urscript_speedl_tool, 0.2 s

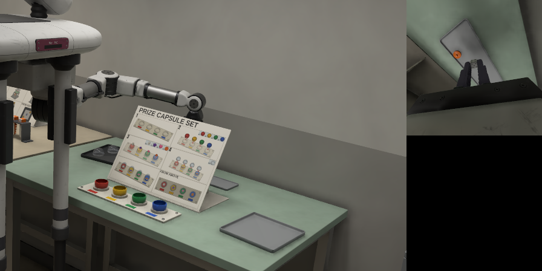R 19 681 2184, 0 100 1, 82 -1 57, 16. Base. Camera 1610, 3 26 97, 100 -10 0

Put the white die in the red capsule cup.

speedl(in_tool([-0.003, -0.007, -0.233, 0.00, 0.00, 0.00]), a=5)
rq_move(223)
set_base([0.000, 0.000, 0.00])
